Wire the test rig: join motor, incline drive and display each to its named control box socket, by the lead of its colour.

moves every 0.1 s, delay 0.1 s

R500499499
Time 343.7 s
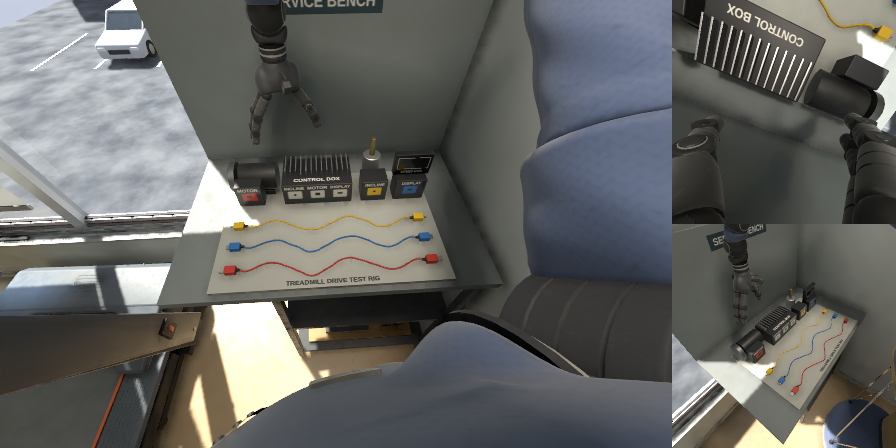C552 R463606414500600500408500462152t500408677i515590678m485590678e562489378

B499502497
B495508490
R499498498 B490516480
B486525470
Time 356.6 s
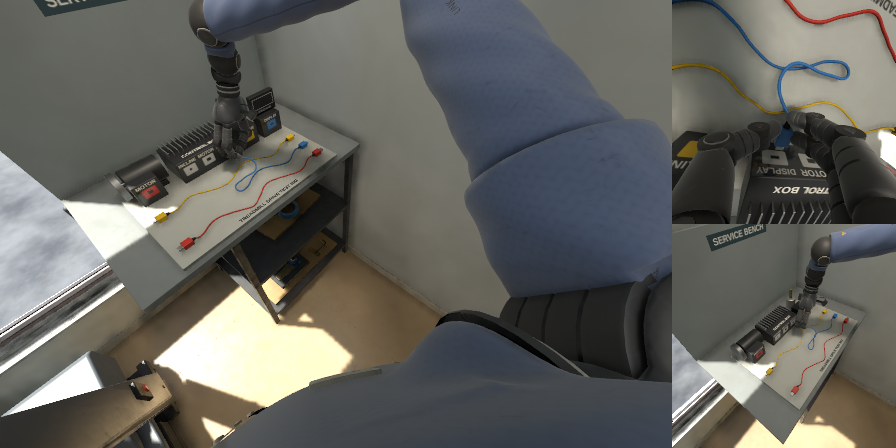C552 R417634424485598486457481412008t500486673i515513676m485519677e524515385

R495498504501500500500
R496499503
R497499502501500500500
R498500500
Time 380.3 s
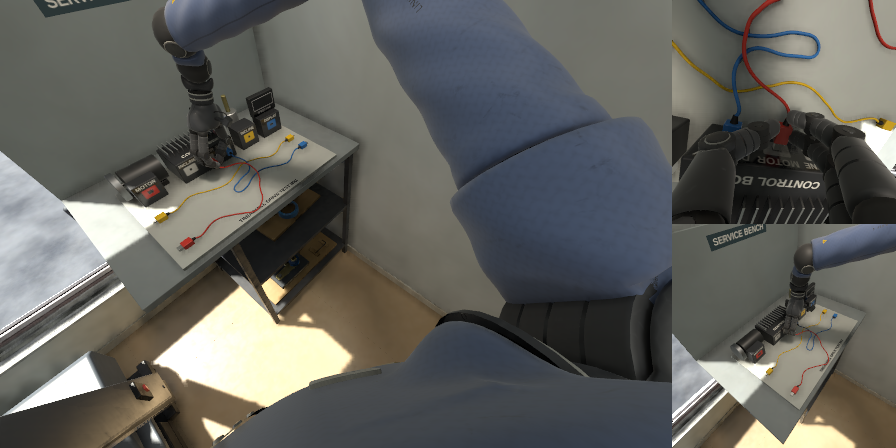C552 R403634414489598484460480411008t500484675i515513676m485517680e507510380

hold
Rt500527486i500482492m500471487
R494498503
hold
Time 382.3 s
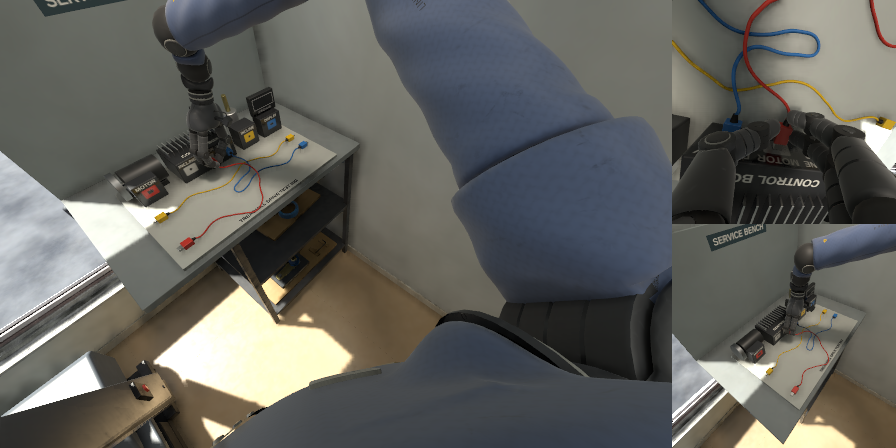C552 R403634414488598484460481411008t500484675i515513676m485517680e508510380

R495498502
hold
hold
hold
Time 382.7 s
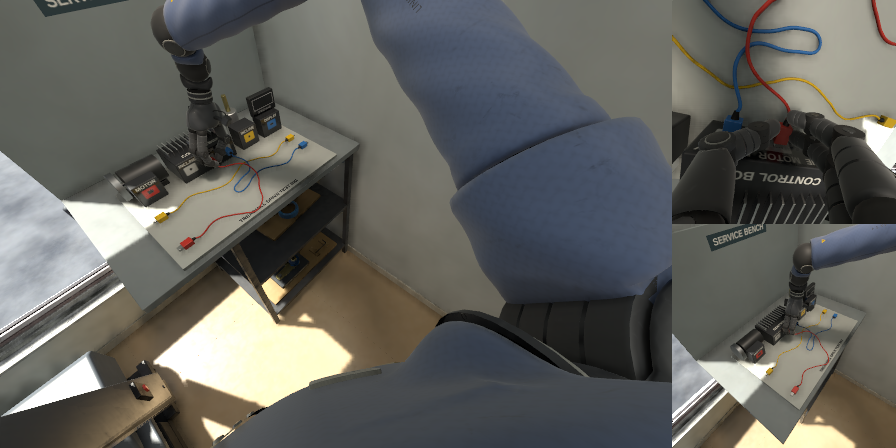C552 R402634415488598484460481411008t500484675i515513676m485517680e507510379

R498498500
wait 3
R496498501
R494499503500500501500
R493499505500500502500
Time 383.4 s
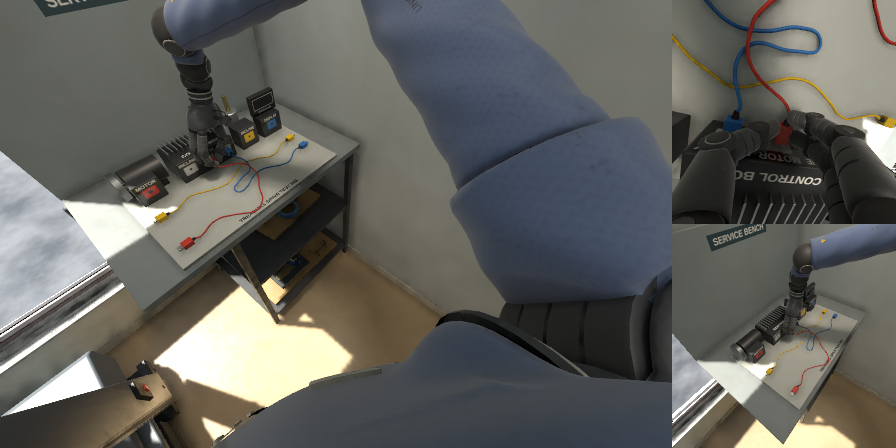C552 R402634415488598484460480411008t500484675i515513676m485517680e506510379

R492499505500500502500
R493499505
hold
R498499500
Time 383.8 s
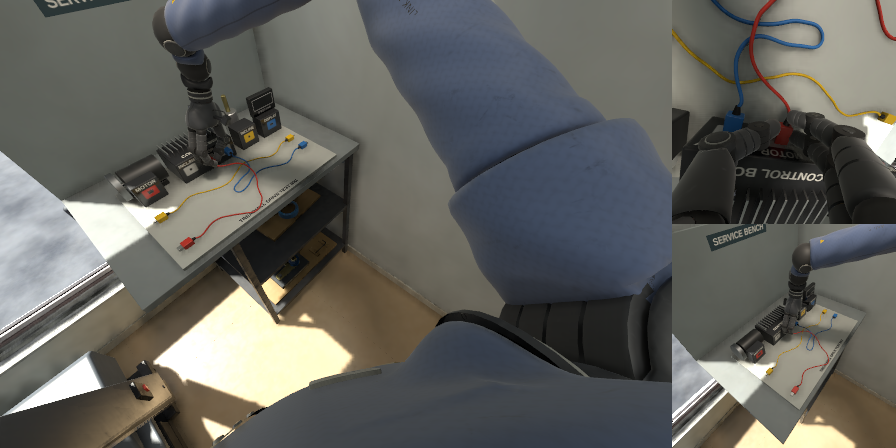C552 R400634416487598483460479411008t500484675i515513676m485517680e506512380

R500499498
R500499498
hold
R498499499
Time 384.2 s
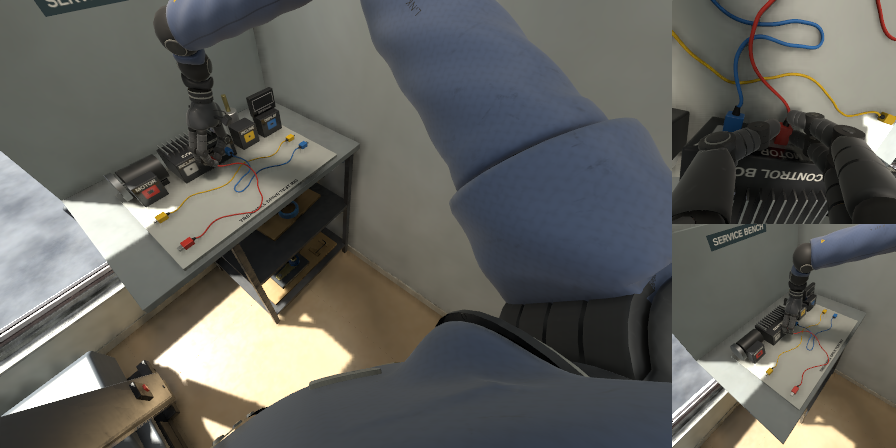C552 R401634416486598483460479411008t500484675i515513676m485517680e507511380

R497499501
R496499501
hold
hold
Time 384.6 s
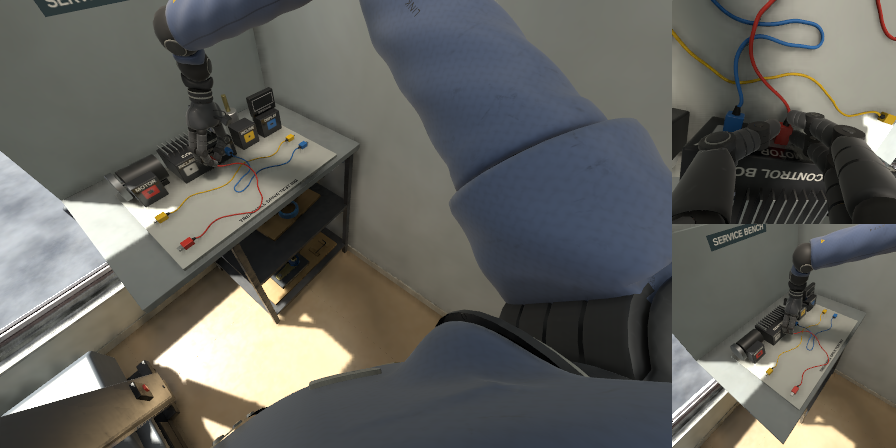C552 R401634416486598483460479411008t500484675i515513676m485517680e506511380

Rt500522490i500486494m500476489
Rt500509496i500497498m500489494
Rt500493500i500509501m500504497
Rt500488501i500513501m500509498
Rt500487502i500514502m500509499
Rt500487502i500511502
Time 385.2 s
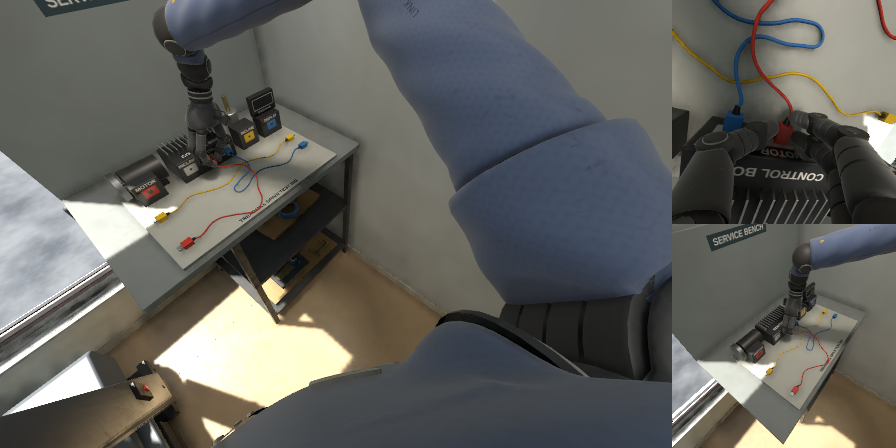C552 R400634416486598484460479411020t500479675i515521677m485522678e507511380

Rt500489502i500504501m500503500
Rt500490501i500499500
Rt500491501i500498500m500499500
R500499503499498500500
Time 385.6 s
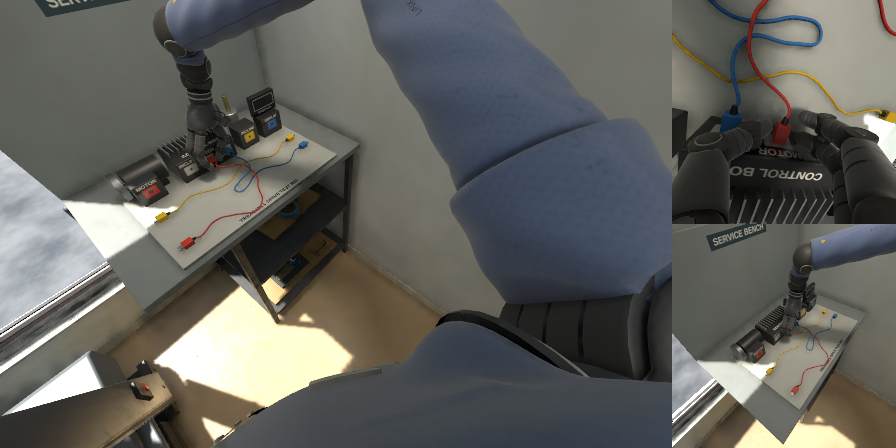C552 R400634416486598485459480411033t500472676i515528678m485527678e507512380

R500494503
R499486503
R506479502500502499500t500496501
R520477502501510499500t500498501
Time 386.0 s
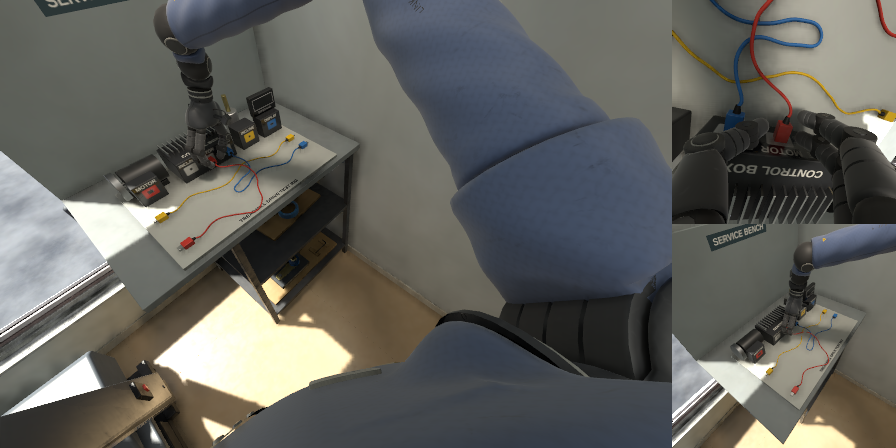C552 R401632416485598484459479411037t500467677i515526678m485526678e509509380

R533482506501519498500t500503500e536491507
R539488515502526498500t500506499e538497509
R538493521502529497500e534503509
R537497525501530497500e529507508
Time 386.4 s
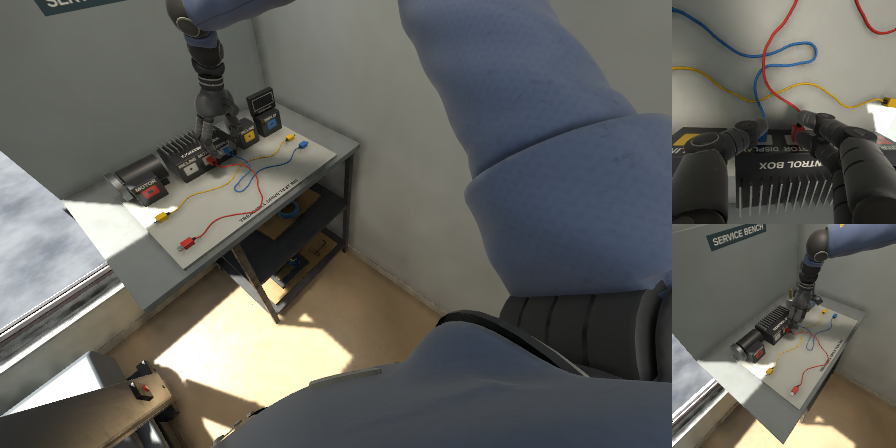C552 R414625421484598492434483427034t500469677i515526678m485526678e526506383

R537500528501530496500
R536501529501530496500t500501500
R534501530501530496500
R535502531501530496500e512510505
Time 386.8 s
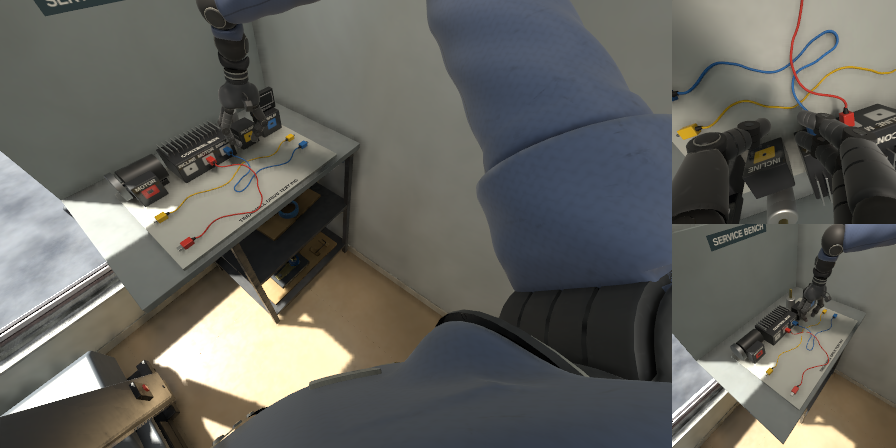C552 R429626434486599499408487462032t500471677i515526678m485526678e537509386

R533503530501530496500e507510504
R532504531501531496500e504512504
R529507529500531496500e499516505
R527508528499531496500e495517505
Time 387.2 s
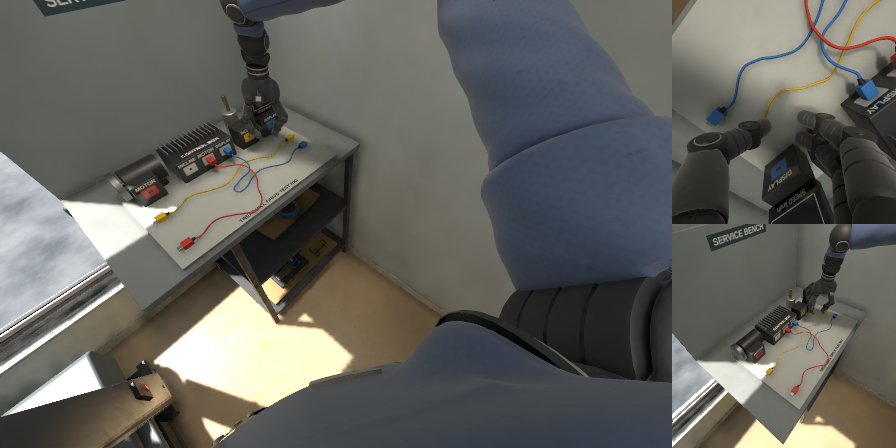C552 R443627447492600504400492505032t500472677i515526678m485526678e540513387

R523509523499530496500
R517508516499526496500
R510507509500520497500
R504504504500514498500
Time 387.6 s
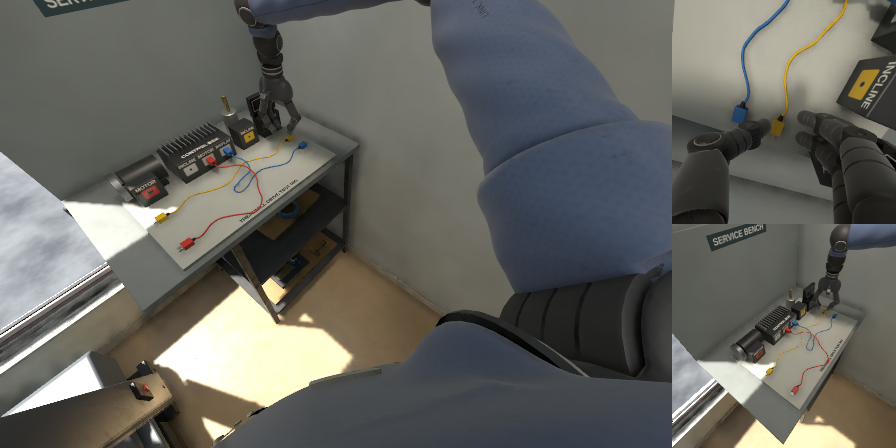C553 R452632456499600503410497544032t500472677i515526678m485526678e538519388

R501503501500508499500
hold
R499499498500501500500
R499498498
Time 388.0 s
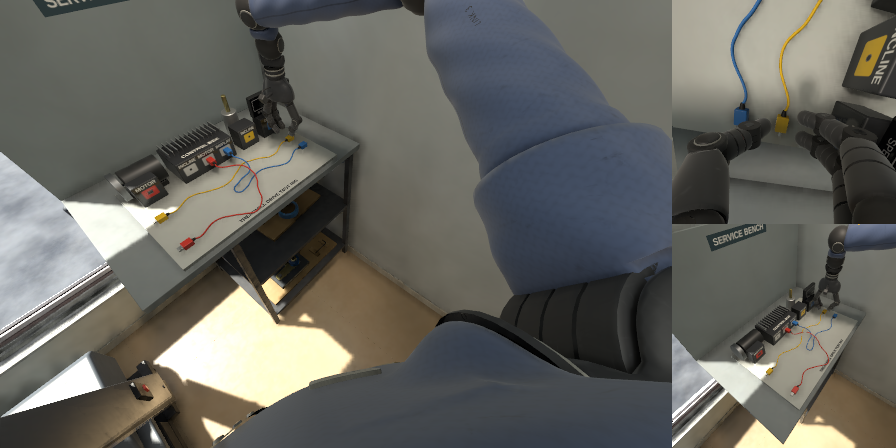C553 R453634457500600503415498553032t500472677i515526678m485526678e537521389

hold
hold
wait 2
R501506498501497499500
R502514497501494499500
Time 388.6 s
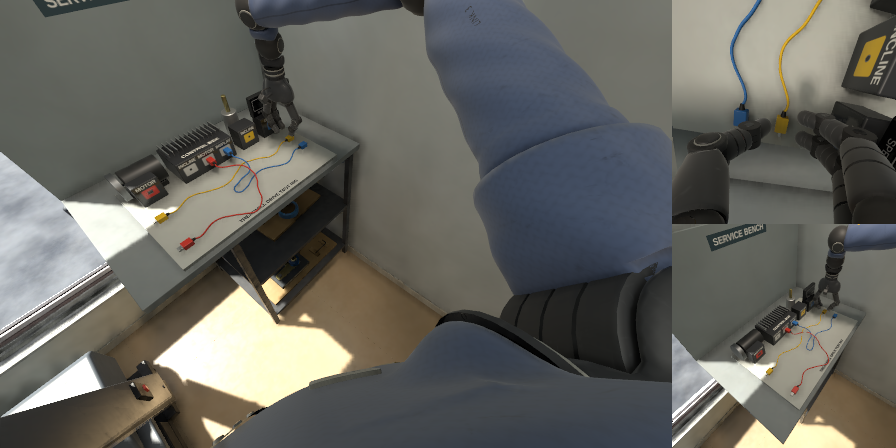C552 R453635457500600503415498553032t500472677i515526678m485526678e537521389

R501518497
R500516499500498500500
R500514499e495510501
R500511498
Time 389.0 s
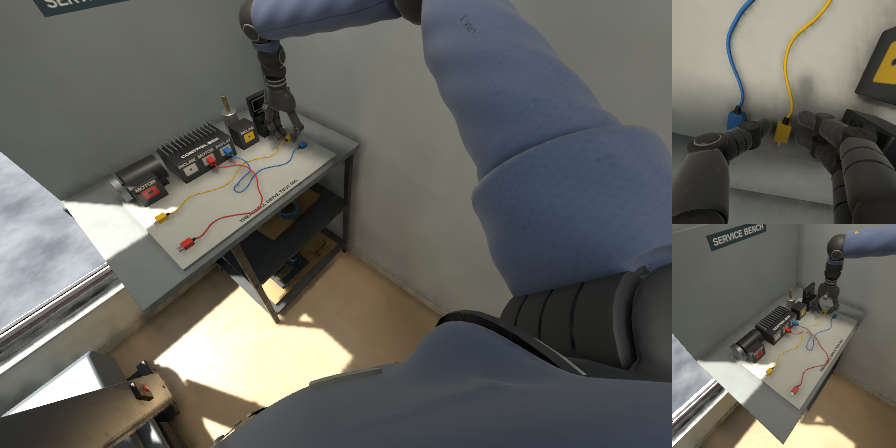C553 R454642457501600503413499549032t500472677i515526678m485526678e537525390

R500505498
hold
hold
Rt500508500i500492500m500492500
Rt500511500i500488500m500488500
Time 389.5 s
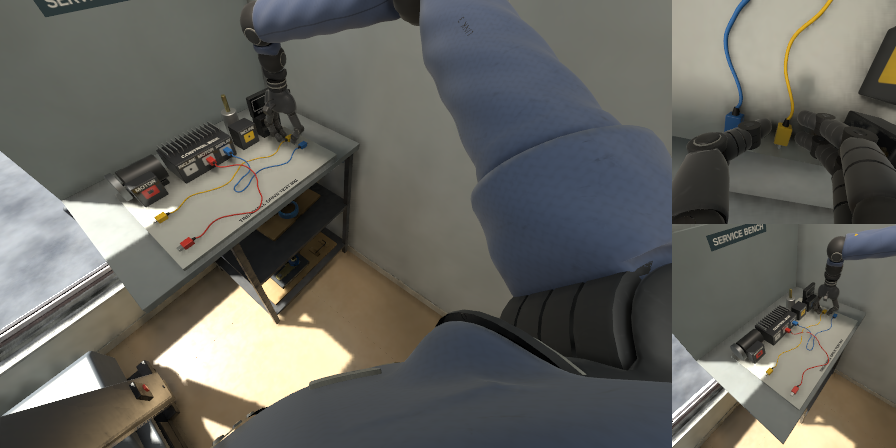C552 R453642457500600503413499549032t500472676i515527678m485526678e536525390

Rt500512500m500488500
R500506498t500508500i500487500m500495500
Rt500500499i500493499m500500499
Rt500500499i500491498m500500499
